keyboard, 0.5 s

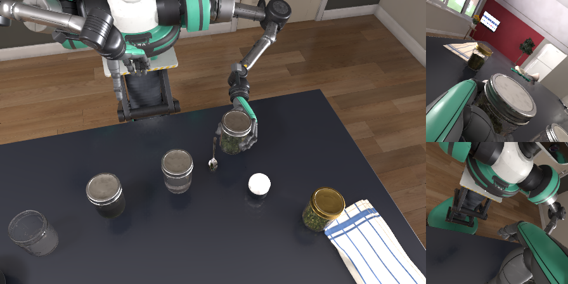R -190 627 646, 9 98 -19, 17 18 97, 96, tips 15 -12 123, 21 106 124, 4 106 126, -12 107 121, -28 104 102. L 102 782 594, -54 32 -78, -82 0 57, 66, tips 16 -4 124, 21 -84 125, 4 -86 126, -12 -88 122, -27 -87 109. Camera 887, 5 80 59, 100 -6 0

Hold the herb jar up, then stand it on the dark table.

R> a26 r5 s7 k13 q17 l3 L> d41 f42 s12 q5 x15 thumb -1 0 0 little 1 -2 0
